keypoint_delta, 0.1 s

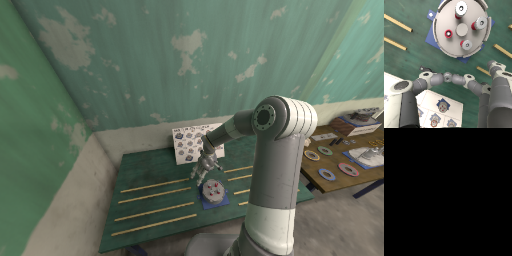R 94 755 489, 0 100 1, -79 0 -61, 14, tips 0 -20 157, 30 98 175, 0 17 159, -30 96 176. Base. Camera 865, 0 63 78, 100 0 0

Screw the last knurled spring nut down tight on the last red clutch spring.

R525498470487500492513500504t500517490i500498500m500472482r500499501 B500500500
